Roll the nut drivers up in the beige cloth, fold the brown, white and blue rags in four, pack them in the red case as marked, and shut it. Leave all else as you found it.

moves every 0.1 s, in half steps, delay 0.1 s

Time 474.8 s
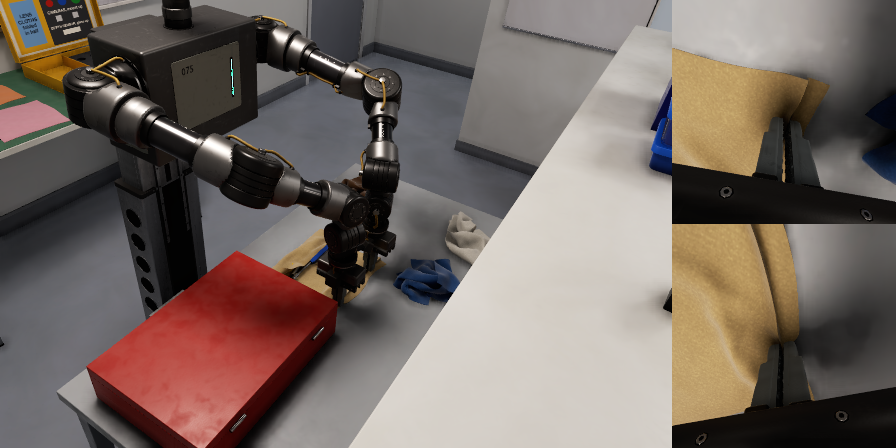C537 R515734478500600500583500444002e467633458 L536735512500600500583500444005e536631562

R485454510 L485452510498500501500
R485454510 L486456512498500501500
R492472505 L492476505
R498494504500500500500 L498494501
hold
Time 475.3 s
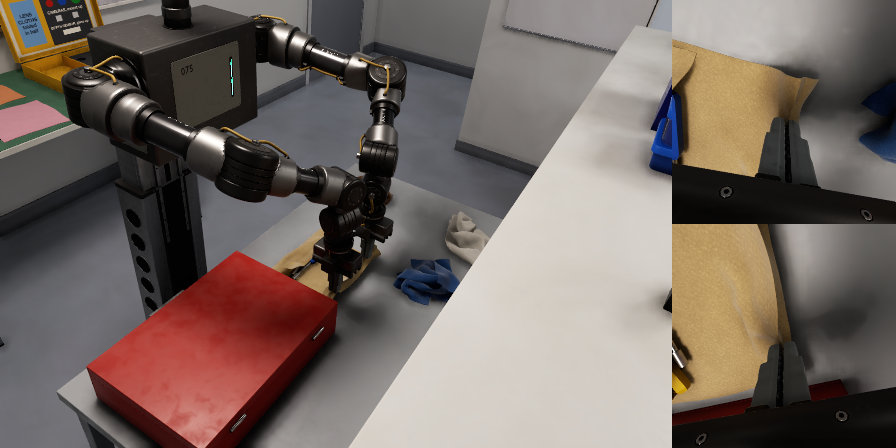C537 R512726480500600500583500444002e466627454 L534726514500600499583499444002e539625566

hold
hold
R495484503 L495484503
R490468507501500497500 L490468507499500498500
R485456510 L483456511497500499500
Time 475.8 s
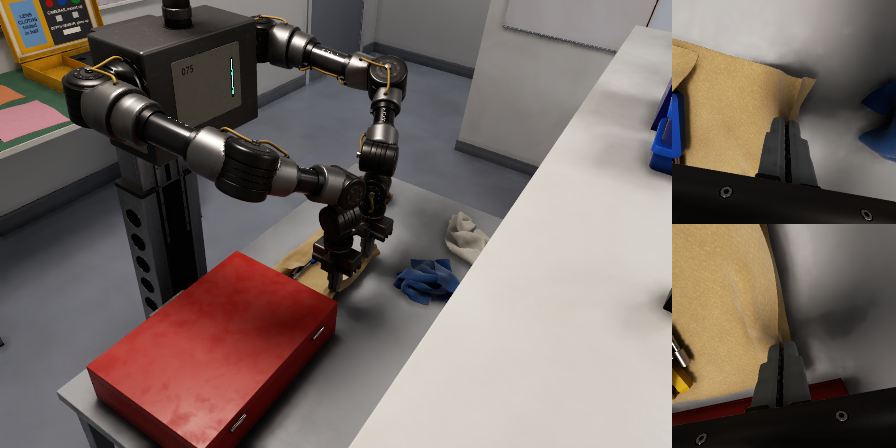C537 R512724480501600500583499444002e466626454 L533724514500600499583500444002e539624567

R478452514502500496500 L478450514497500499500
R470448520501500497500 L470448520496500498500
R463448524499500496500 L463450524496500498500
R458452530499500496500 L456454531496500498500
R451456535499500496500 L451456532496500498500
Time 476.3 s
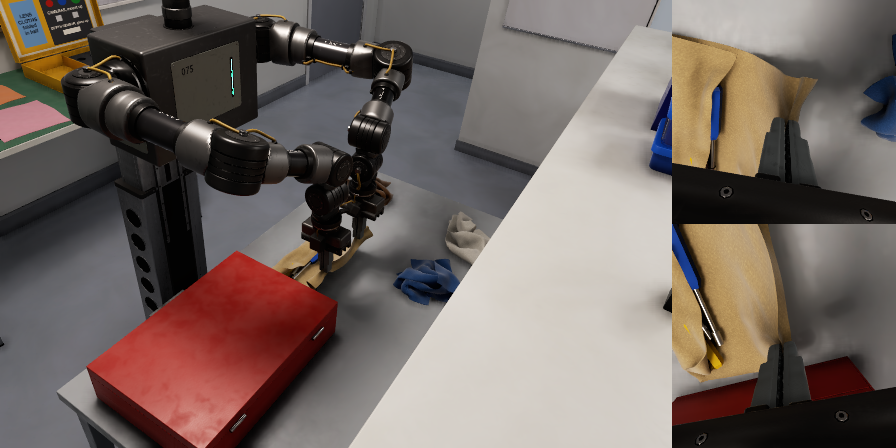C537 R505712485505600500583496444002e462618447 L526712519502600496583496444002e542616573

R445464536501500497500e493474486 L446464535497500499500e505474518
R445472536501500497500e495478492 L443472537497500499500e504478514
R444482539501498497500e498478497 L443480537497500499500e504482509
R443488540501498497500e503470505 L441486538497500499500
R441496541502500496500e505476508 L443496540497500502500
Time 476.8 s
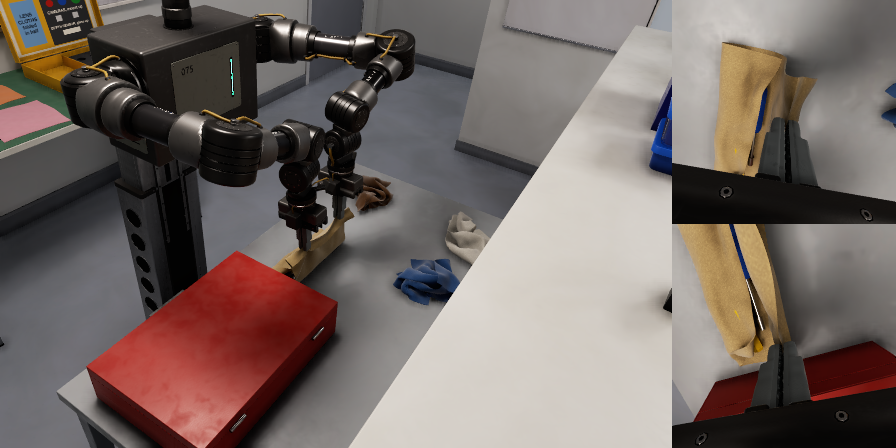C537 R493704493508600500583493444002e461612444 L514704527503600492583493444002e544611577

R440504539 L441506541497500502500
R441512538503500498500 L443512540494500502500
R446518535502500496500 L445518536
R450524533502500496500 L450524533497500502500
R453530531503500498500 L453530531
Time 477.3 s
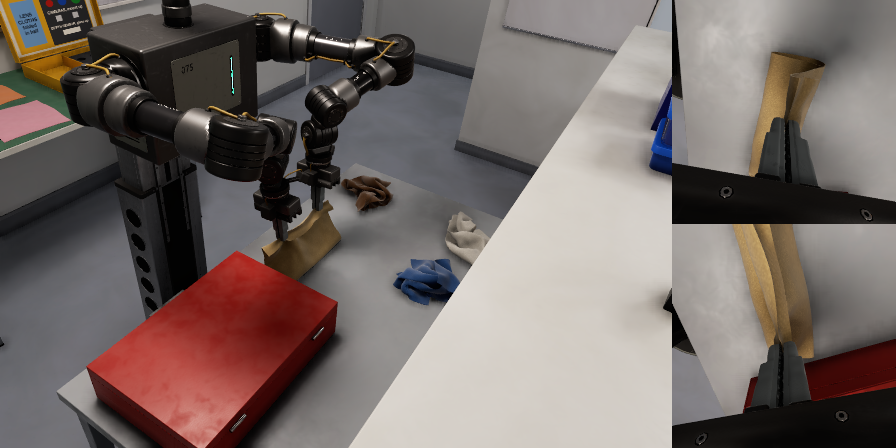C537 R477706504512599502582491444002e463612447 L498706538503599488583491445002e544613576

R461534528 L458534527498500501500
R464540526502498499500 L463540524498502501500
R470544520 L470544520
R473546518 L474546519
R480546513e505542518 L481546515
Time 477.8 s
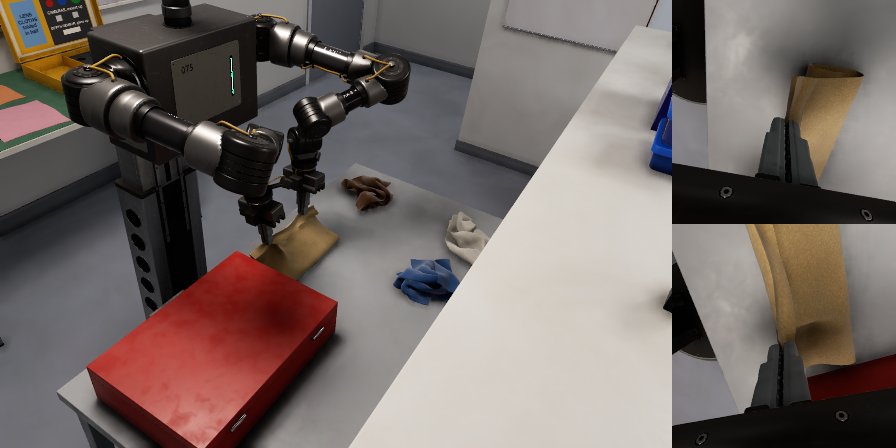C537 R468716510513599504583491444002e465622452 L489716544501599487583492444002e542625572

R487546509e501540509 L487546509
R495542503501500502500e494538502 L493542504
R500538500 L500538500
R503534498 L503534498501500502500
R504530495503500501500e481538486 L505530497
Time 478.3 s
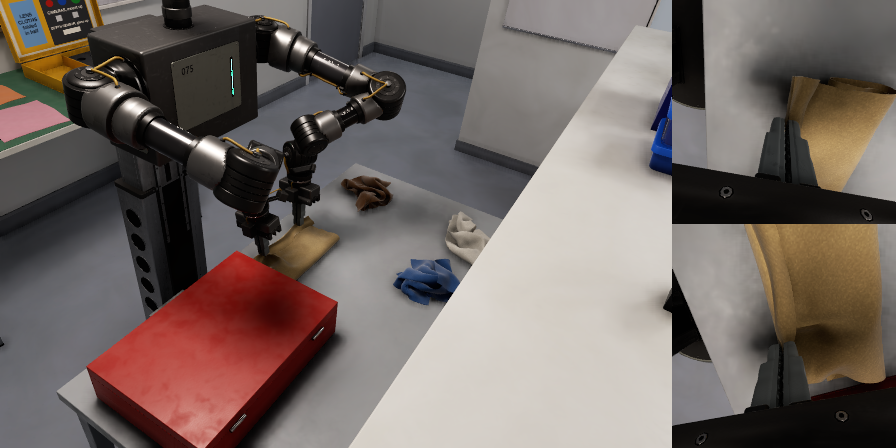C537 R465727512512599504583492444002e465633454 L486727546501599487583492444002e540636573

R505526497e483534485 L507524496499500503500
R507522496e488522489 L507522496
R507516496e492514495 L507516496
R505510497 L505512497
R503506498
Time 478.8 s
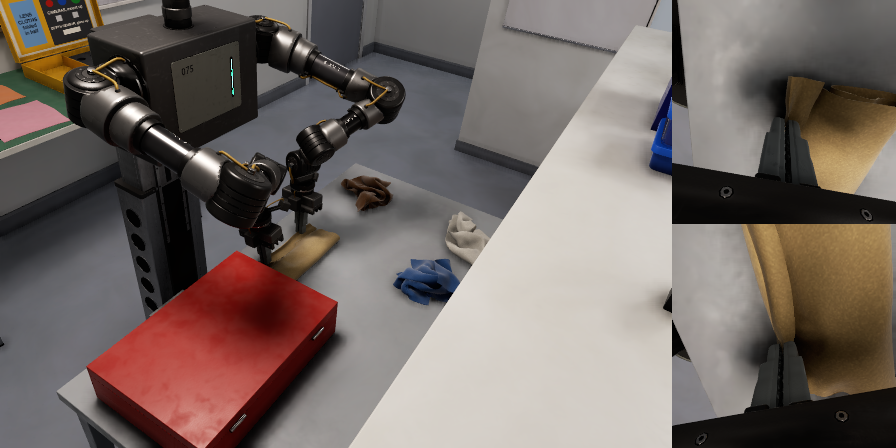C537 R467732511512599505583493444002e462639451 L488732545500599487583493444002e540642578

hold
hold
hold
R498500501498500501510 L500500500502498499510
R498498501498500501515 L502500499502498499515
R500498500
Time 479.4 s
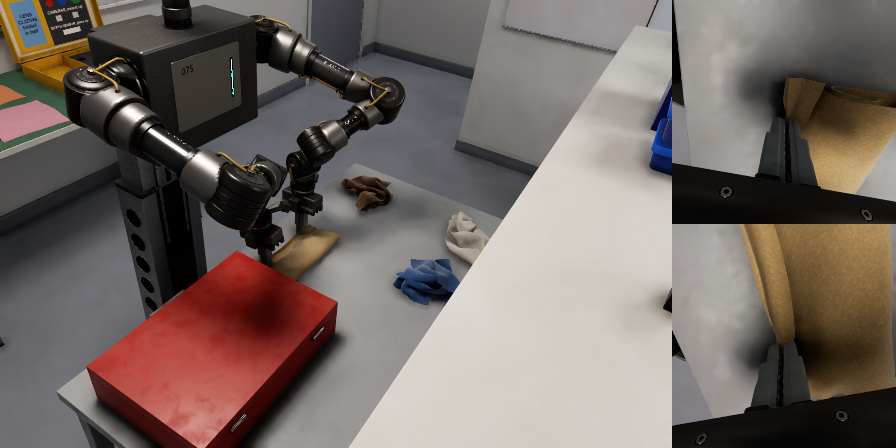C537 R467733511512599505583493444004e461640451 L488733545500599488583493445002e540642578

R500498500500502500509 L500498500500500500520
R500496500 L499496498
R500494500500500500505 L501492497500500500505
R502486499501500502500 L502484499
R502476499502500503504 L502476499501500502504
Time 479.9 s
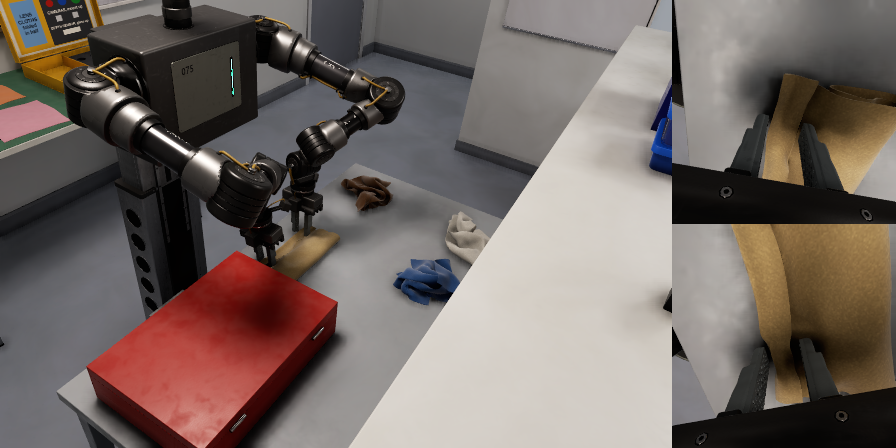C537 R467732511512599504582493444031e462639452 L489732544500599488583493445031e540642577

R503462498 L503464498502500503500e507460493
R505454497501500502505 L505456497502500503505
R505456497502500503500 L505456497
R502466496 L503466498502500503500
R502480499 L502480499
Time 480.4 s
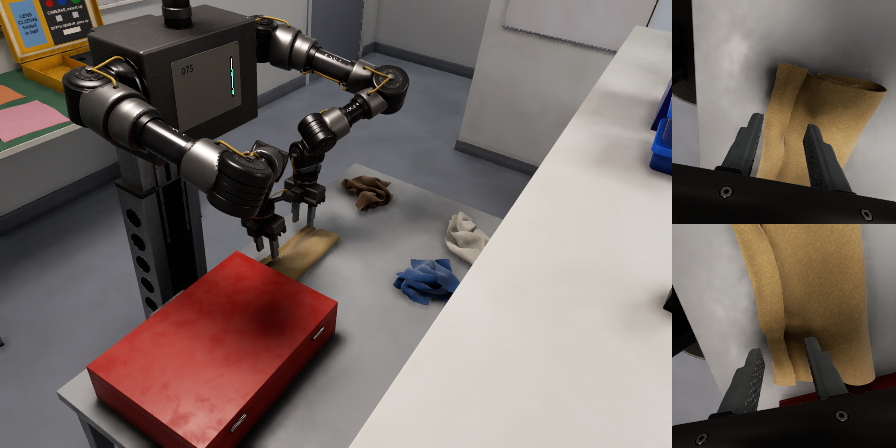C537 R468723510509599506582496443040e463631450 L490723544498599489583495445040e542632576

hold
hold
hold
R500486481501500502503 L515486505500500500503
R498470461501500502507 L532470512500500500507
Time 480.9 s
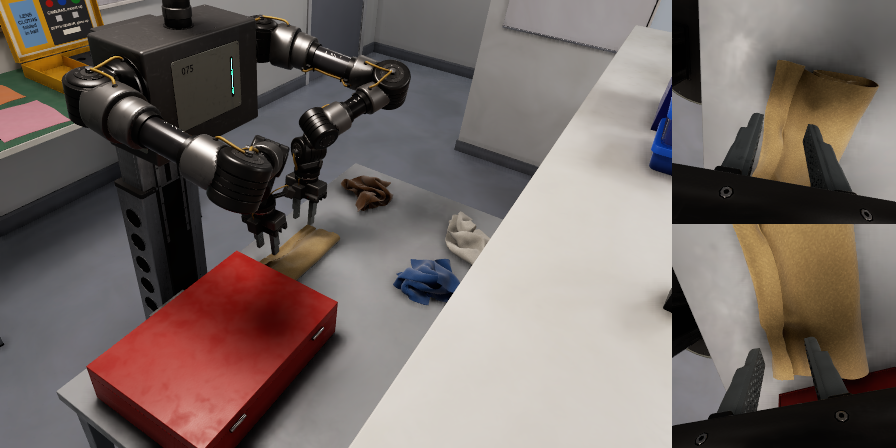C537 R468721510509599506582496444040e463629449 L490721544497599490583497445040e542630576

R497454440 L550454518
R494444432499498503510 L557444522503500501503
R495436422 L567436526
R495432415501500502504 L574432528503502501503
R495432412501500502500e426428427 L575430527501502502500
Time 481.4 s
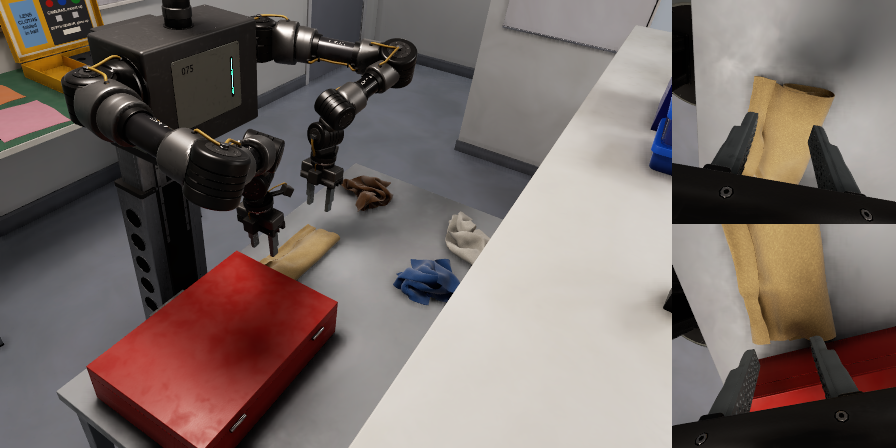C537 R468711497507600507583498444050e454618435 L500711547497600491583497445050e547618591

R495432415499500503503e427432440 L571432525501500502504
R495436422499500503500e428444449 L566436524501500502500
R494444432501500502504e432452458 L559444524503500501503
R496456443501500502500e444460470 L550456518503500501500
R499468458499500503500e464472481 L534468511
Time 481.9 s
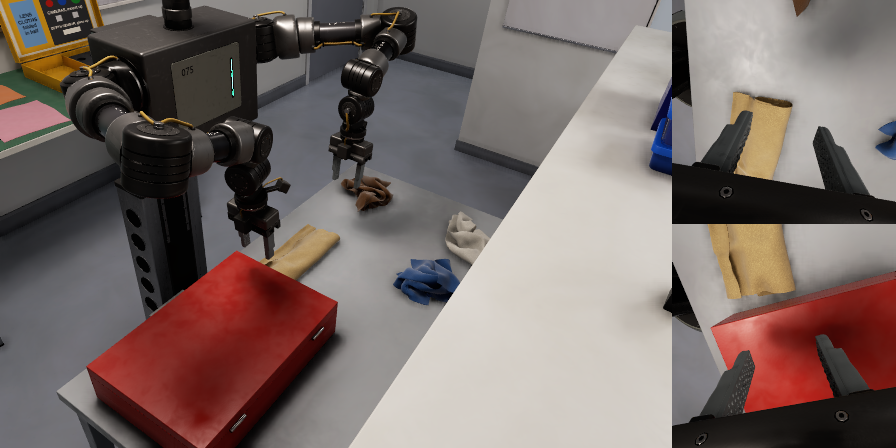C537 R466693475506600507583499444060e435603420 L520693555496600492583499444060e547604612

R499484477e482488490 L519484507
Re495498496
R500500500 L503500501
hold
hold
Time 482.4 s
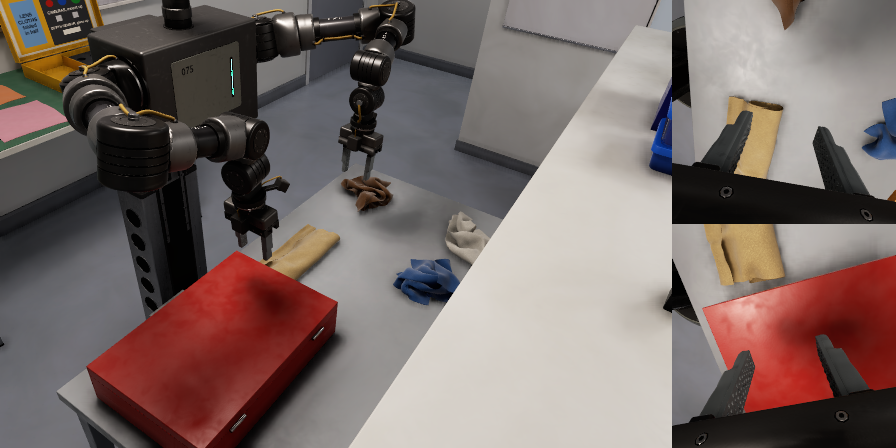C537 R466688469505600507583500444060e430599417 L525689556495600492583500444060e547601616

B499500504
B498500515
B496500532
L499500506 B494500547
R501498506 L500500507 B492500559
